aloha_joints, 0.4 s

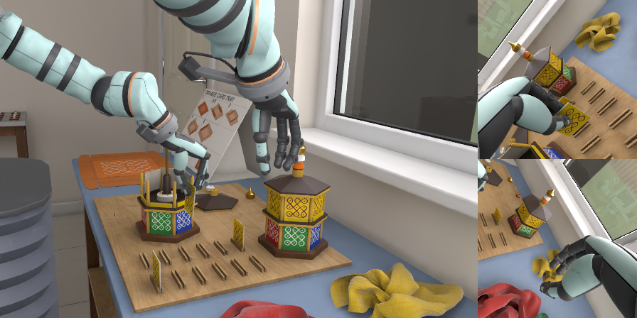R joints 67 95 -68 124 89 -49 42, 452 -290 270, 0 0 -100, 90 43 0, 23, tips 13 21 105, 18 57 105, 3 57 105. L joints 64 16 -69 106 67 -125 133, 414 -59 163, 0 -1 -100, -100 0 0, 0, tips 13 -32 104, 18 -42 106, 4 -43 105. Torso joints 275. Base. Camera 172 -770 415, 41 88 -25, 91 -42 3
[1.110, 0.277, -1.207, 1.850, 1.162, -2.188, 2.322, 0.00, 0.013, -0.032, 0.104, 0.018, -0.042, 0.106, 0.004, -0.043, 0.105, 1.161, 1.649, -1.178, 2.160, 1.557, -0.860, 0.736, 0.29, 0.013, 0.021, 0.105, 0.018, 0.057, 0.105, 0.003, 0.057, 0.105, 0.275, 0.000, 0.000, 0.000]

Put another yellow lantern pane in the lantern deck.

[1.083, 0.570, -1.098, 2.231, 1.431, -2.403, 2.466, 0.00, 0.014, -0.041, 0.101, 0.017, -0.036, 0.103, 0.004, -0.040, 0.103, 1.160, 1.649, -1.179, 2.159, 1.555, -0.859, 0.736, 0.29, 0.013, 0.021, 0.104, 0.018, 0.058, 0.105, 0.003, 0.058, 0.105, 0.276, 0.000, 0.000, 0.000]
